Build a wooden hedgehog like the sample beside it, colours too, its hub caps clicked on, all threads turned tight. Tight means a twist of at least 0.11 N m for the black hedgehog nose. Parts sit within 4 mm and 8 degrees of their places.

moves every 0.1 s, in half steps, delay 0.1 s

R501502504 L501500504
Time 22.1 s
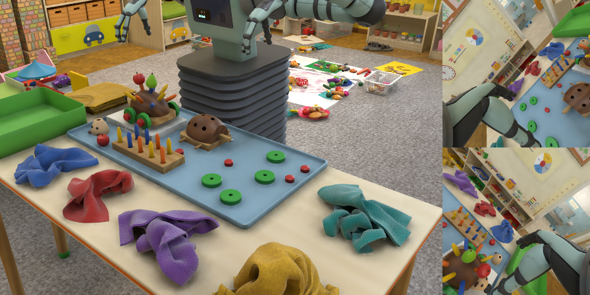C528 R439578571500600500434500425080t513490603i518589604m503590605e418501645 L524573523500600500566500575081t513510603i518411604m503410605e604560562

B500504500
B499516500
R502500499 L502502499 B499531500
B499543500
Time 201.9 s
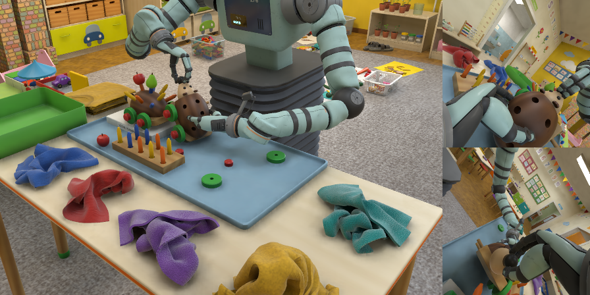C528 R472606555507596472576477439024t512520605i520556606m505558605e428606639 L485626536457510590590494543035t511496604i513434605m505462553e591620539

Rt501507499i500496499m500496499
hold
Rt500507498i499495499m500496499
Rt500508498
Lt505466494
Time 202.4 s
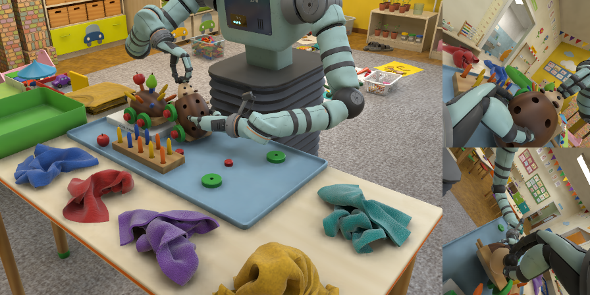C528 R472606555507596472576477439021t513522605i520555605m505557605e427606639 L485626536458510590590494543035t511496604i513434605m505462553e591620539

hold
R502504501
hold
Rt501507499m500498500
Ri500497499
hold
Rt501508498
Rt501509498m500497500
Rt501510497i499496499m500497499
Rt501511497m500496499
Rt502512497i499495499
R501504502502502499500t502513497m500495499
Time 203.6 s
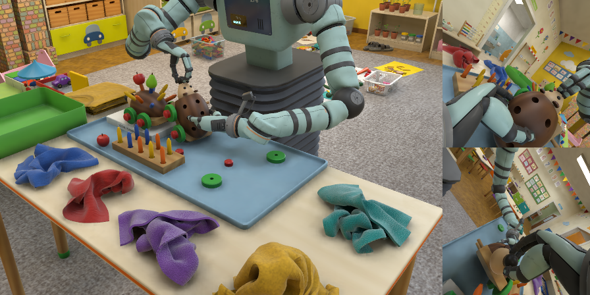C528 R472606555507596472576476439021t512522604i520555605m505556605e428606639 L485626536458510590590494543035t512496604i513434605m505462553e591620539

R501504502501504498500t502514496i499494498
R501504502503508495500t502515495m500494498
R502502501506514492500t502516495i499493498m500493498
R501502502510520489500t503517495
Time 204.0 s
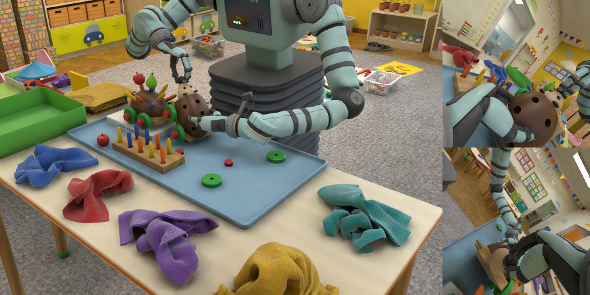C528 R472606555509596473572475435020t512523604i520554605m505556605e428606639 L485626536458510590590494543035t512496604i512434605m505462553e591620539

R500504500511524487500
R500504500511526487500t505519494i499492497m500492497
R501504502509526487500
R501504502508522490500t506521493i498491497e504506499
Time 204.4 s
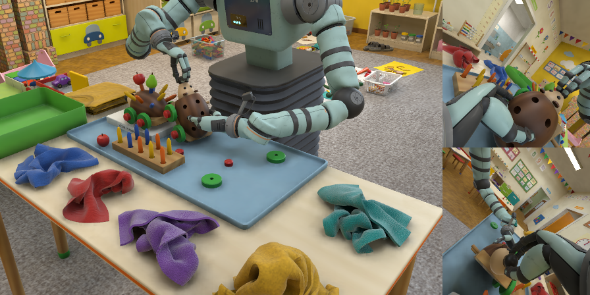C528 R472606555515597478557474422018t510523604i520554605m505554604e427606640 L485626536458510590590494543035t512496604i513434605m505462553e591620539

R501504502508518492500
R500504500505510495500t507523492i498490497m500493498 Lt506466494i503524495
hold
hold
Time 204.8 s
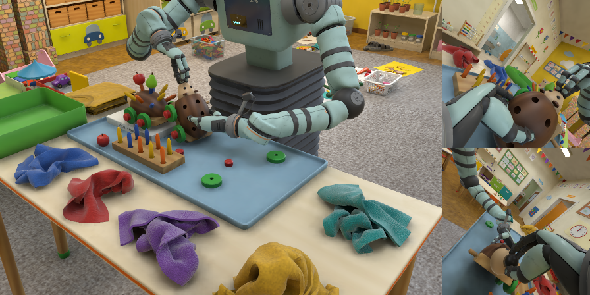C528 R472606555518596480547474416018t510524604i521554605m505554604e428607641 L485627536458510590590494543035t512496604i512434605m505462553e591620538

Rt507523491i498489496m500492497
hold
hold
R501502502506514492500
R501502502511526487500
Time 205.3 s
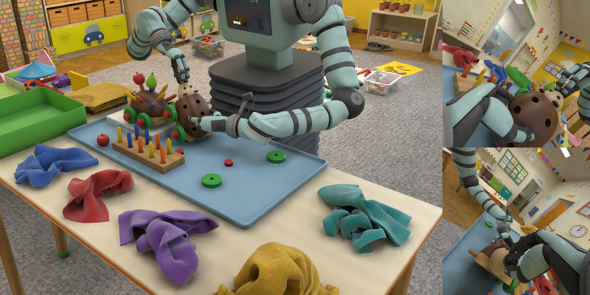C528 R472606555519596481546474415018t511524604i521554605m506554604e428607641 L485627536458510590590494543035t512496604i512434605m505462553e591620538

R501504502512530484500
R501504502512528484500t508523491m499491497
R501504502508518490500 L499498502500498500500
hold
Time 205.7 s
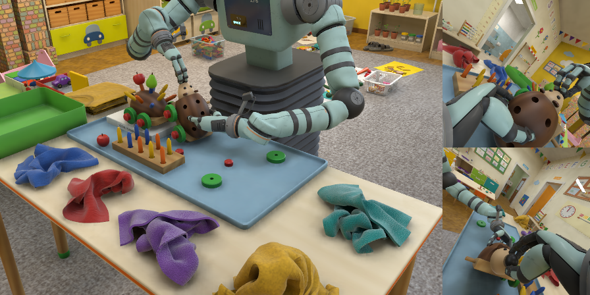C528 R472606555526595484525478406017t510524604i521554604m505554604e428608641 L485627536458510590590494543035t512496604i512434605m505462553e591620538

hold
R501502502499496504500t508518494i497491498m500493498
R501502502498492507500t503506499i499497500m500498500 L501498504
R502502501494488508500t500499500i500501500m500501500
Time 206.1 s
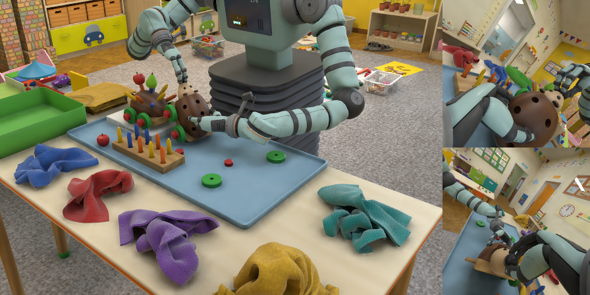C528 R472606555526595484526478406018t511524604i521554605m505555604e428607641 L485627536458510590590494543035t512496604i512434605m505462553e591620538

R502504501492484510500t499499500
Rt499499499i500502499m500503500
R502502501499496502500t499499500i500503500m500504501
Rt500495500i500506500m500508501
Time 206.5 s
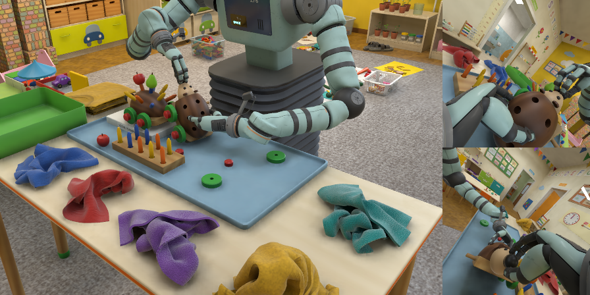C528 R472607555522596483534476409022t510521604i521555604m505555603e428607641 L485626536457511590590494543035t512496604i512434605m505462553e591620538

Rt501495500i500505501m500510502
Rt502496500i499504501m501509502
Rt502499501m500502501 L501500502
Rt501500500m500499500 L501494502
